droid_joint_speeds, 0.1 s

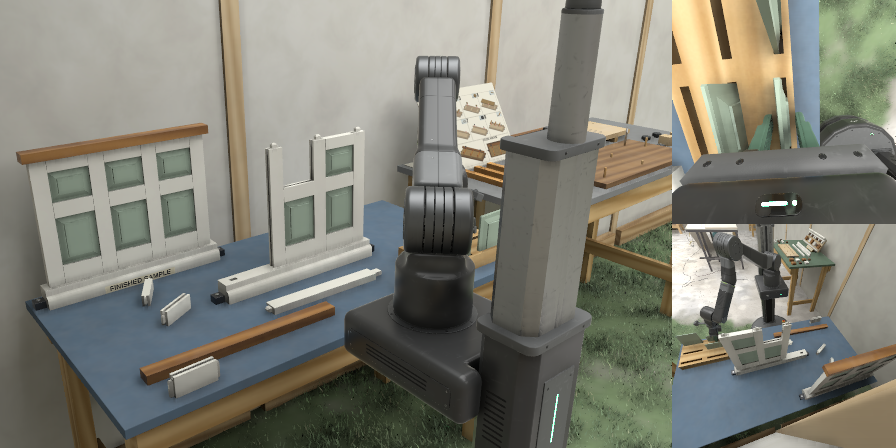R joints 45 72 67 -12 34 55, 438 -511 63, 0 -17 -99, -100 0 0, 32. Torso joints 519. Base. Camera -674 817 821, 73 -58 -37, -63 -78 0

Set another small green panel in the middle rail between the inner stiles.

[0.00, 0.00, 0.00, 0.00, 0.00, 0.00, 1.00, 0.000, 0.000, 0.000, 0.00]
